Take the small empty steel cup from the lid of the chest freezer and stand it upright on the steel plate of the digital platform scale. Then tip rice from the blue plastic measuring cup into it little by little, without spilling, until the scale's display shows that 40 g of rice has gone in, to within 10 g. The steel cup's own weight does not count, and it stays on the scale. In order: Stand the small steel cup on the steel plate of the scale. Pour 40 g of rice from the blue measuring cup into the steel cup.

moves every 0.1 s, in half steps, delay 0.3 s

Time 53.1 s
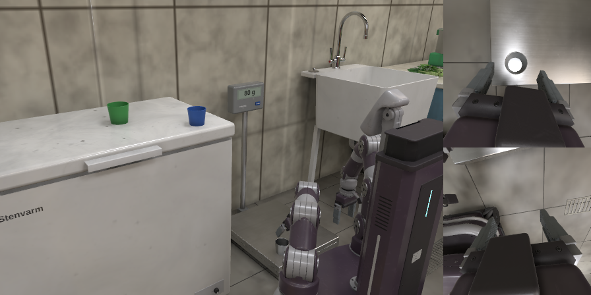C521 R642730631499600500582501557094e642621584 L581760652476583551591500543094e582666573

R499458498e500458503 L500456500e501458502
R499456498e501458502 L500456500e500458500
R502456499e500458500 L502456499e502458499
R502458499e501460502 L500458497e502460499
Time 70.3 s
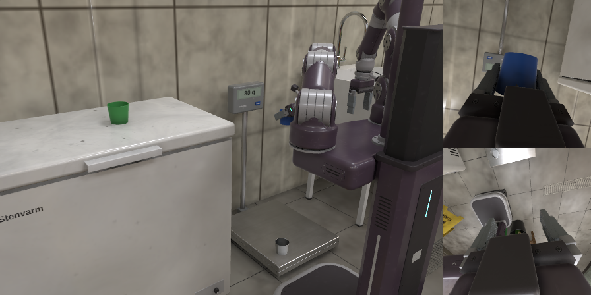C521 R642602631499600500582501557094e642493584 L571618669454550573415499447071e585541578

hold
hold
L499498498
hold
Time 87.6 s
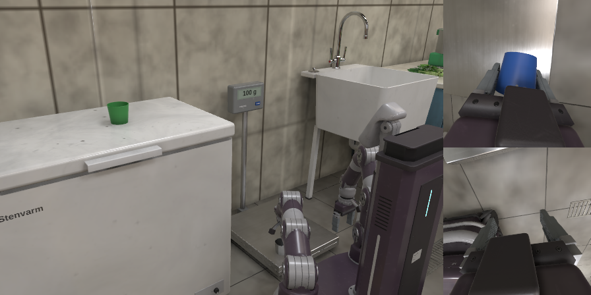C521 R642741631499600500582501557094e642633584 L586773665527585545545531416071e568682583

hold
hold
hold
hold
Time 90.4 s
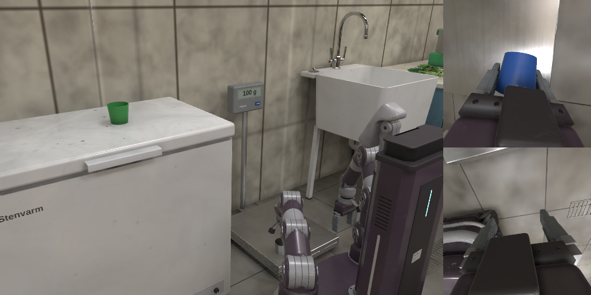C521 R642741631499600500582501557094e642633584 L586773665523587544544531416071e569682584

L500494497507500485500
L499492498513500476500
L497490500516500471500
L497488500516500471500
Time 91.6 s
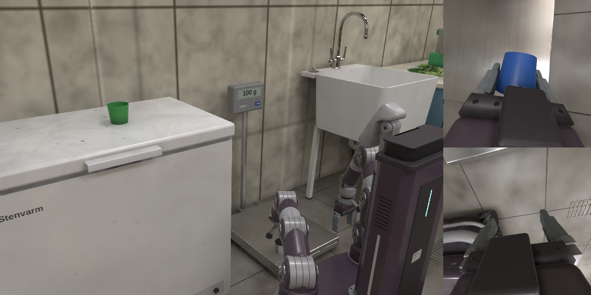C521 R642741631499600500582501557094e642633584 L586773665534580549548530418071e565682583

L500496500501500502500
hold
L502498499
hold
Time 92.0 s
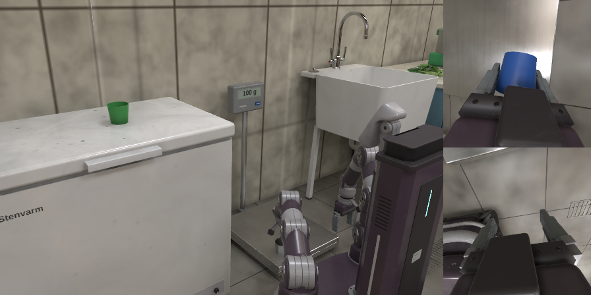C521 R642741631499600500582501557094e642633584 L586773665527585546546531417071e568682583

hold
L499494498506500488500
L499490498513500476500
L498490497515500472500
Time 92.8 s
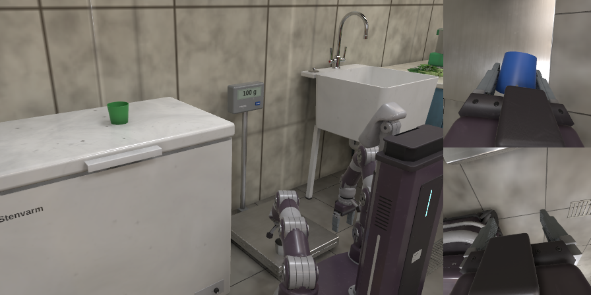C521 R642741631499600500582501557094e642633584 L586772665537577552550531419071e565682583

L502506499486500522500
L503504500487500524500
L501502502489500520500
L500500500495500511500
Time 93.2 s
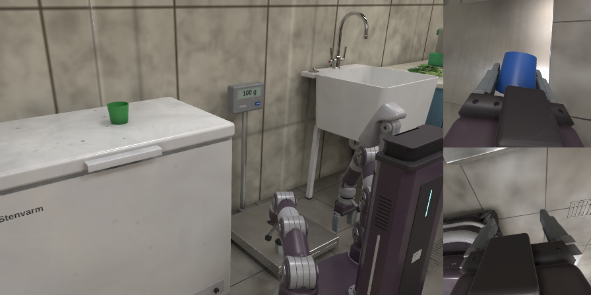C521 R642741631499600500582501557094e642633584 L586772665540574554550531419071e563682583

hold
hold
hold
hold
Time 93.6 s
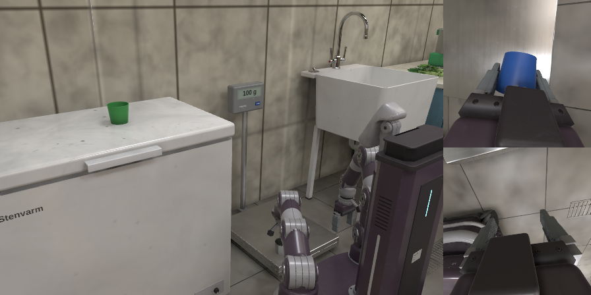C521 R642741631499600500582501557094e642633584 L586773665529583547546531417071e567682583

hold
L500494497505500489500
L500490497511500478500
L497488500515500472500
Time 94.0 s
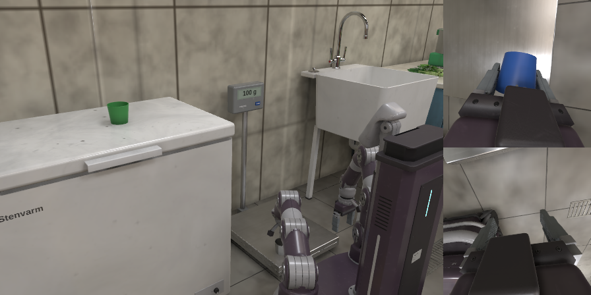C521 R642741631499600500582501557094e642633584 L586773665529583547546531417071e567682583

Re500502500 L496490501516500474500e474504501
L496492501511500485500
hold
R500498497 L502502499492500510500
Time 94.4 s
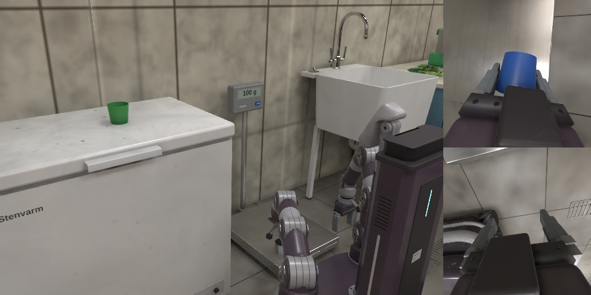C521 R642741631499600500582501557094e642633584 L586772665540575553550530419071e564682583

L502506499486500522500
L501502502487500524500
L501500502491500521500
hold
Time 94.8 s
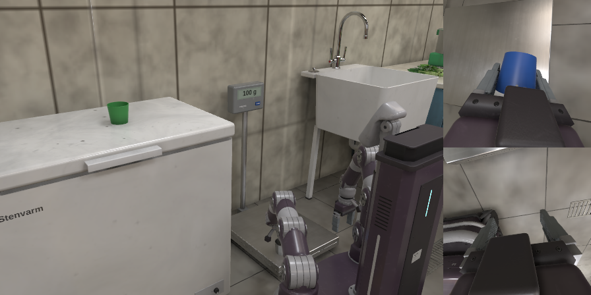C521 R642741631499600500582501557094e642633584 L586772665542573554551530420071e563682583

hold
L500498500500500500500
hold
hold
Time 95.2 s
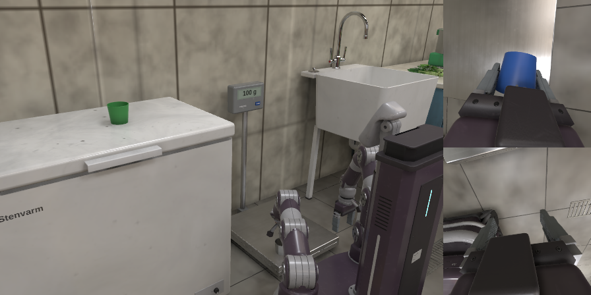C521 R642741631499600500582501557094e642633584 L586772665531582548547531417071e567681584

hold
hold
hold
L500494497505500489500
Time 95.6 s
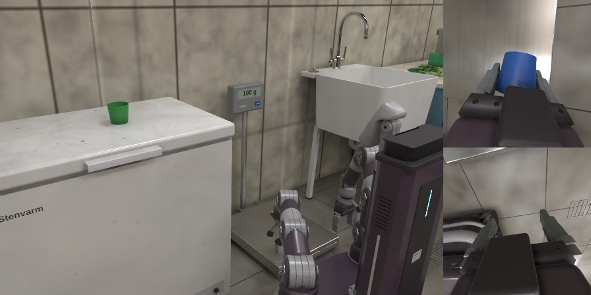C521 R642741631499600500582501557094e642633584 L586773665531582548547531417071e567681584

L500492497512500479500
L499490498514500475500
L496490498513500476500
L497492500510500486500
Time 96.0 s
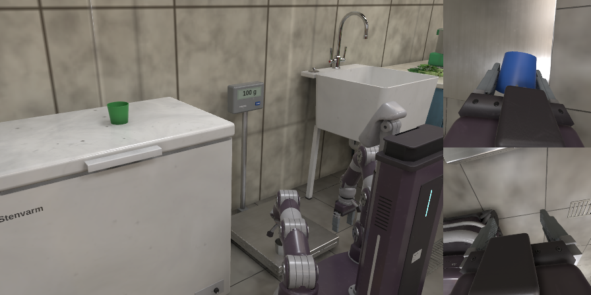C521 R642741631499600500582501557094e642633584 L586772665534580549548531418071e566681584

L498498501503500498500
L502502499492500510500
L502504499486500522500
L501504502487500524500
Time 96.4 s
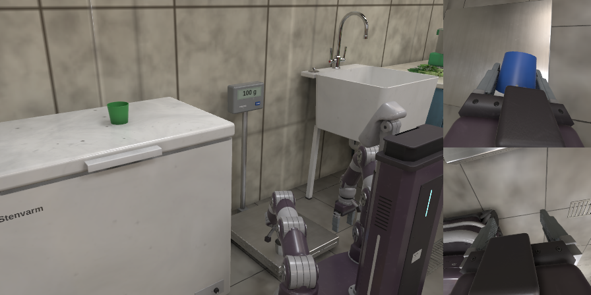C521 R642741631499600500582501557094e642633584 L585771665545569556552531421071e561682583

L501502502489500520500
hold
L500496500501500504500
L500496500501500502500
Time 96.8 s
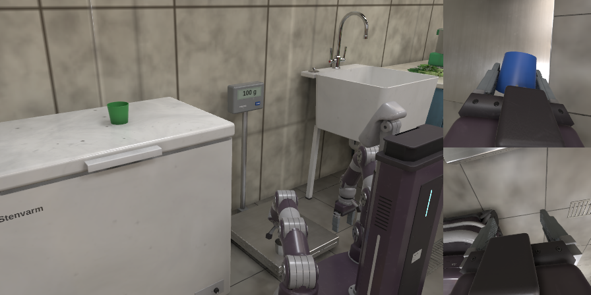C521 R642741631499600500582501557094e642633584 L586772665536578551548531418071e565681584

hold
hold
hold
hold
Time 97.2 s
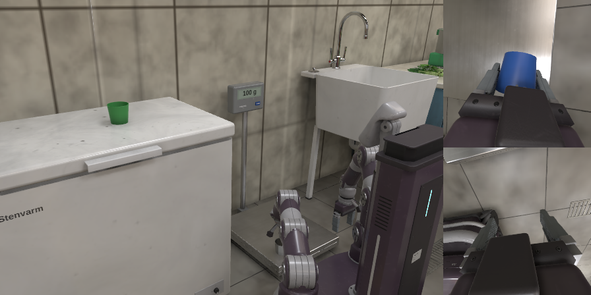C521 R642741631499600500582501557094e642633584 L586772665532581549547531417071e566681584

L500496497506500488500
L500492497513500476500
L497488500515500472500
L496490498516500474500
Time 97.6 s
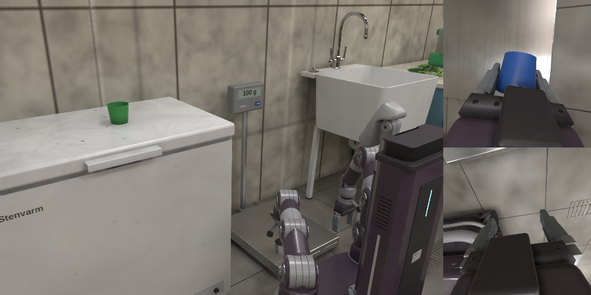C521 R642741631499600500582501557094e642633584 L586772665532581549547531417071e566681584

L497492500511500485500
L497496500502500496500
L502502499492500510500
L503504500486500522500
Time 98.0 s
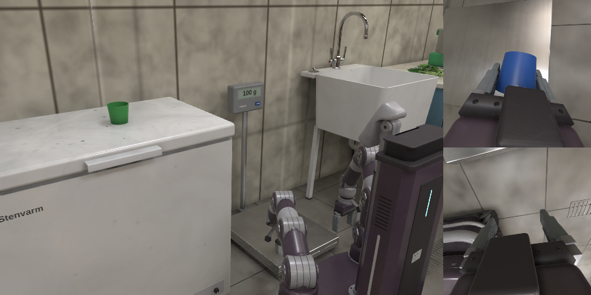C521 R642741631499600500582501557094e642633584 L586771665546569557553530421071e561682583

L503504500487500524500
L501502502491500521500
hold
hold
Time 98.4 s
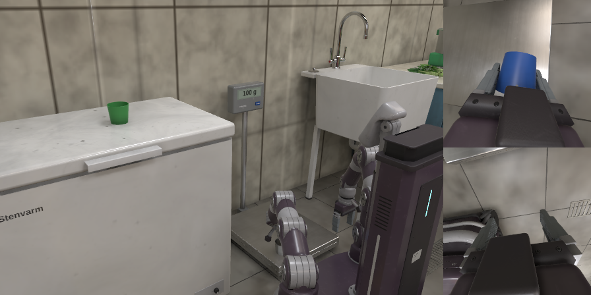C521 R642741631499600500582501557094e642633584 L586772665541574553551530419071e563682583

hold
L500496500500500500500
hold
hold
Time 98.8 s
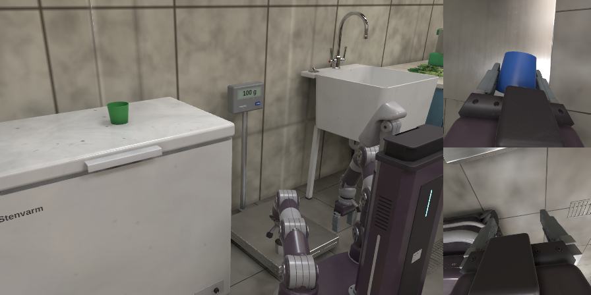C521 R642741631499600500582501557094e642633584 L586772665534580550548531418071e566681583

hold
hold
hold
L500496497506500488500
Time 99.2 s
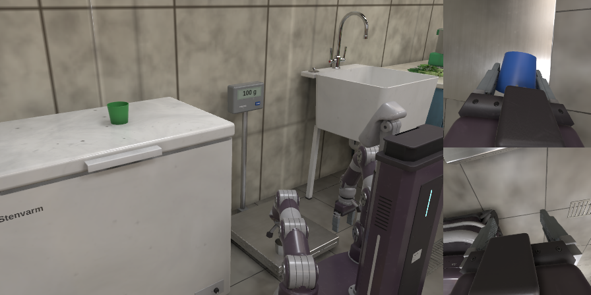C521 R642741631499600500582501557094e642633584 L586772665534580550548531418070e566681584

L499492496511500478500
L496490498516500474500
L496490501514500475500
L496492501508500484500
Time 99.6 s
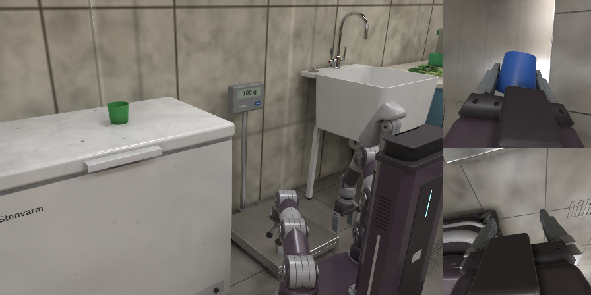C521 R642741631499600500582501557094e642633584 L586772665537578551549531418071e565681583

L499496498502500496500
L502502499494500512500
L503504500487500524500
L503504500487500524500
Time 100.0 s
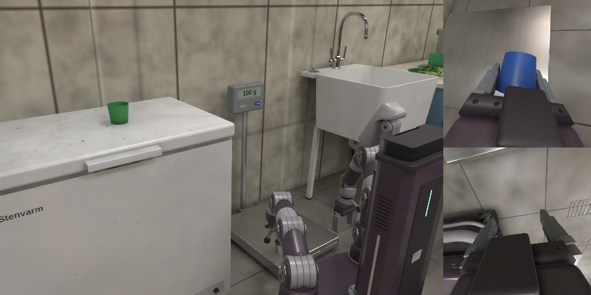C521 R642741631499600500582501557094e642633584 L585771665549566558554530421071e560683583

L501502502489500520500
L501498502495500511500
hold
hold
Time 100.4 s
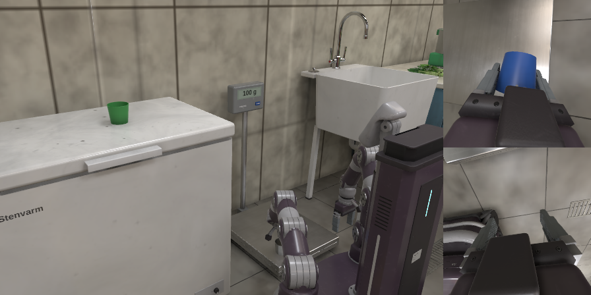C521 R642741631499600500582501557094e642633584 L586772665540575552550530419071e564682583

hold
hold
L499496498506500491500
L498492497512500479500
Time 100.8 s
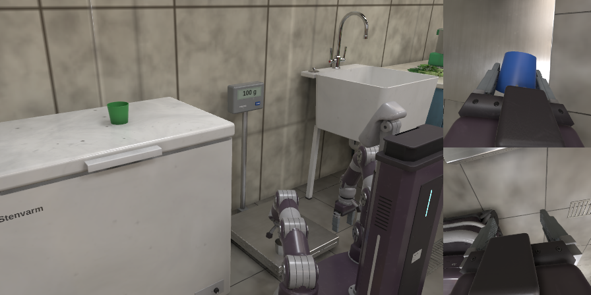C521 R642741631499600500582501557094e642633584 L586772665536578551548531418070e565681583

L498490497514500475500
L497490500514500475500
L497494500508500484500
L500496500502500496500
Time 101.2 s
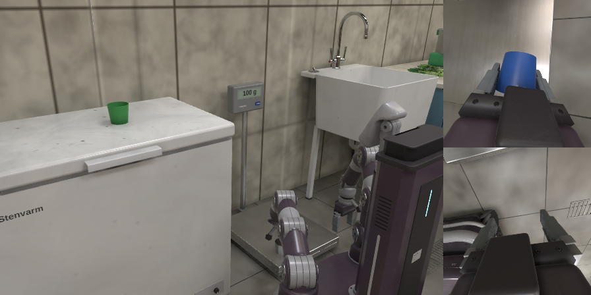C521 R642741631499600500582501557094e642633584 L586772665541573554551531420071e563682583

L502500499494500512500
L503504500487500524500
L501504502487500524500
L501502502489500520500
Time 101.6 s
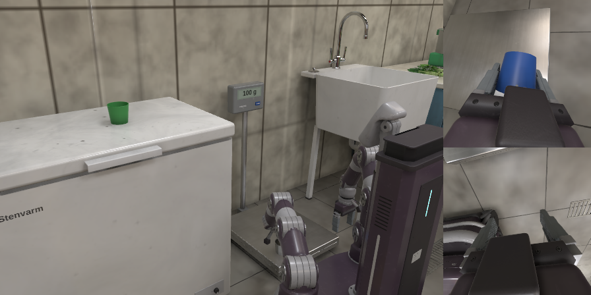C521 R642741631499600500582501557094e642633584 L585771665549565558554530421071e560683583

L503500500494500512500
L500498500
hold
hold
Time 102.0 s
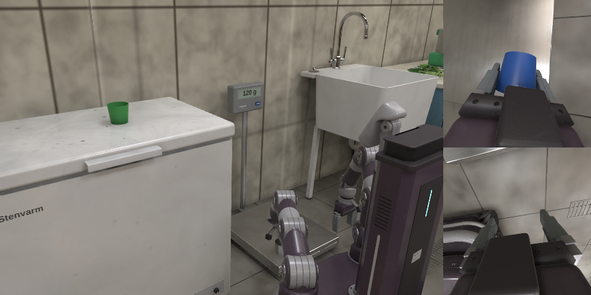C521 R642741631499600500582501557094e642633584 L586772665538577552549531418071e564681583

hold
hold
L499494498506500488500
L499492498512500479500
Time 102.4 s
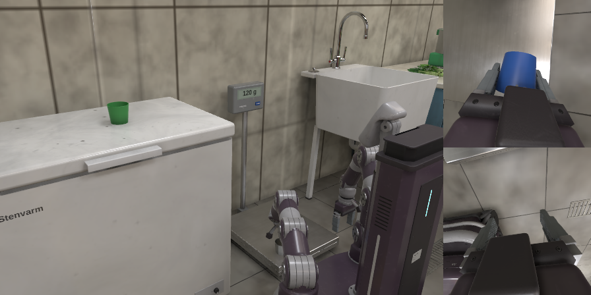C521 R642741631499600500582501557094e642633584 L586772665536578551549531418070e565681583

L497490500514500475500
L496490498514500475500
L496492498510500486500
L500496500
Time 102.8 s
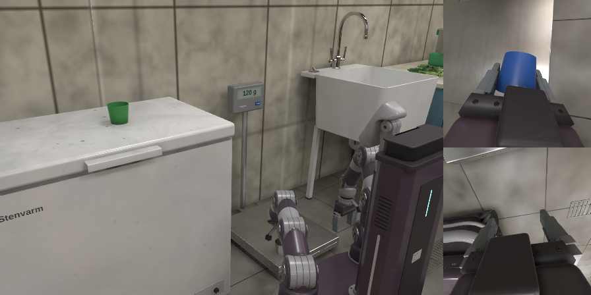C521 R642741631499600500582501557094e642633584 L586772665542573554551530420071e563682583

L503502500492500510500
L503504500486500522500
L502502499487500524500
L500502500489500520500
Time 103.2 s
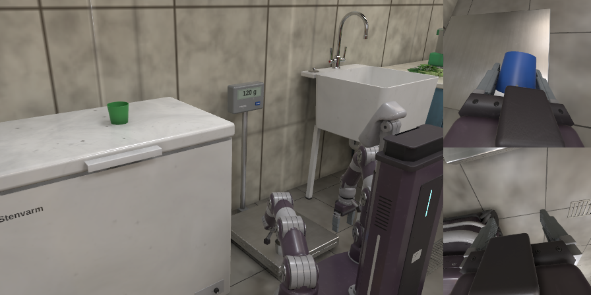C521 R642741631499600500582501557094e642633584 L585771665550564559554530422070e560684583

L501500502495500513500
hold
hold
hold
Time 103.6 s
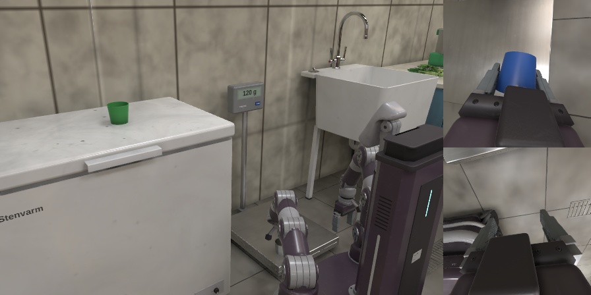C521 R642741631499600500582501557094e642633584 L586772665539576552550530419071e564681583

hold
hold
hold
L499496498506500488500
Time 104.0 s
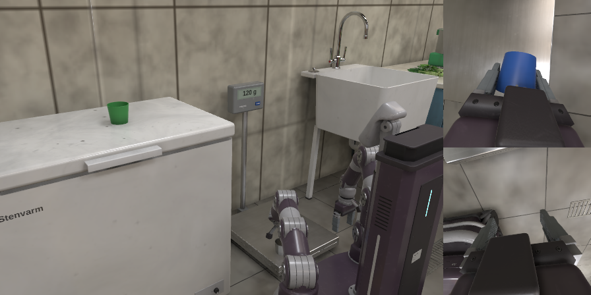C521 R642741631499600500582501557094e642633584 L586772665537577552549531419070e565681583

L498492497511500478500
L496490498514500475500
L497490500514500475500
L497492500508500484500
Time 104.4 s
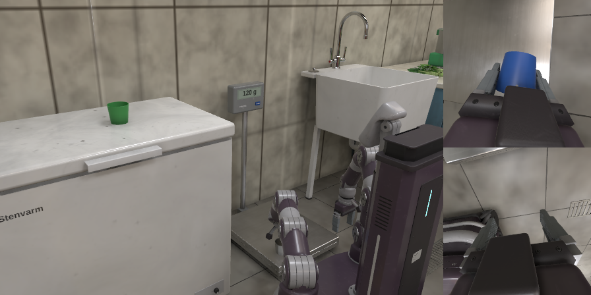C521 R642741631499600500582501557094e642633584 L586772665540575553550531419070e564682583

L499498498502500496500
L502502499494500512500
L503506500487500524500
L503504500487500524500
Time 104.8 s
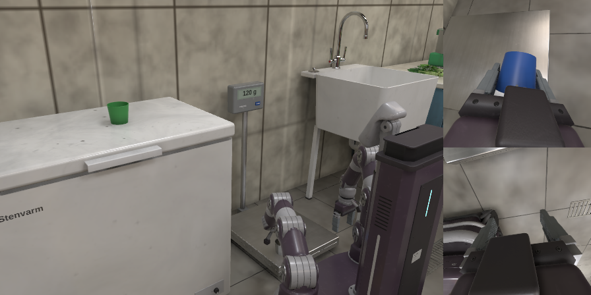C521 R642741631499600500582501557094e642633584 L585770665551563559555530422070e559684583

L503502500489500520500
L500498500494498512500
hold
hold
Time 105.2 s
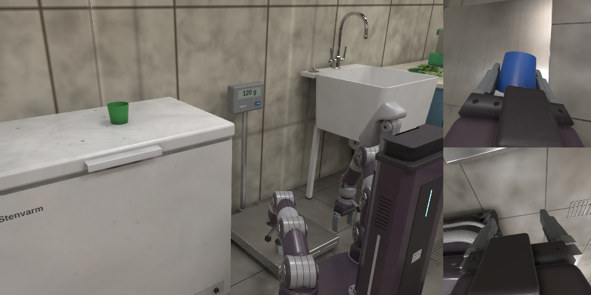C521 R642741631499600500582501557094e642633584 L586772665542573554551531419070e563682583

hold
hold
L500494500506502488500
L499492498514502478500
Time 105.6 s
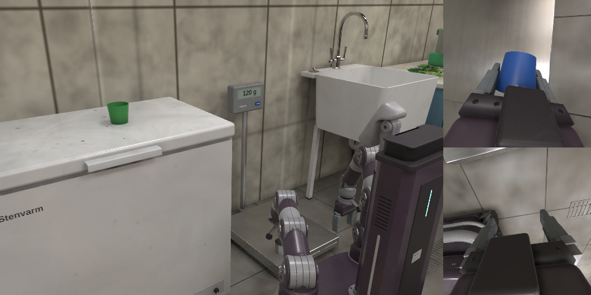C521 R642741631499600500582501557094e642633584 L586772665538576552550531419070e564681583

L496492498516500474500
L496490498514498475500
L497494500508500484500
L498498501502500496500
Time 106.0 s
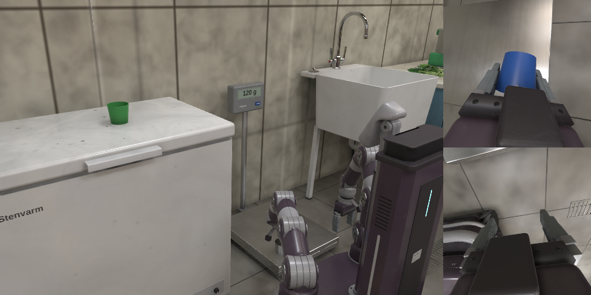C521 R642741631499600500582501557094e642633584 L586771665544571555552531420070e562682583

L502502499494500512500
L504504499487500524500
L503502500487500524500
L501502502489500520500
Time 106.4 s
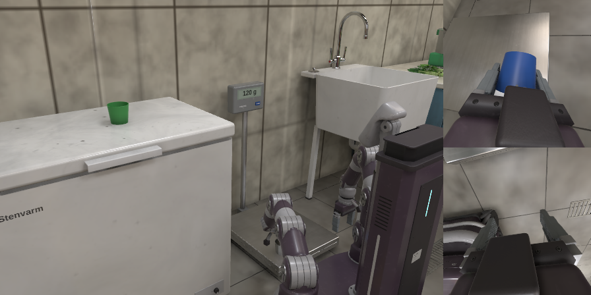C521 R642741631499600500582501557094e642633584 L585770665551561560556530422070e559685583

L498498501494500512500
L500496500
hold
hold
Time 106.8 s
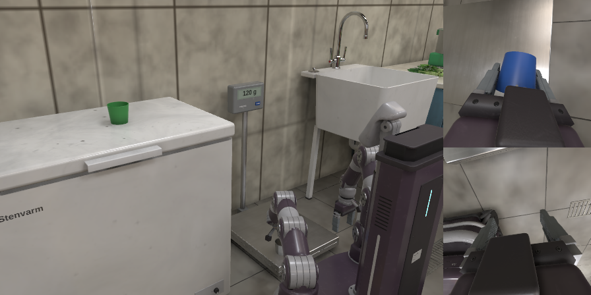C521 R642741631499600500582501557094e642633584 L586772665541574554550531419070e563682583

hold
hold
L499496498506500488500
L499492498511500478500
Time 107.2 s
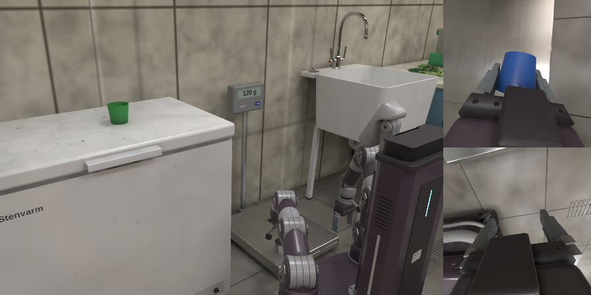C521 R642741631499600500582501557094e642633584 L586772665539575553550531419070e564681583

L499490498514500475500
L496490498516500477500
L497494500510500486500
L497496500502500496500
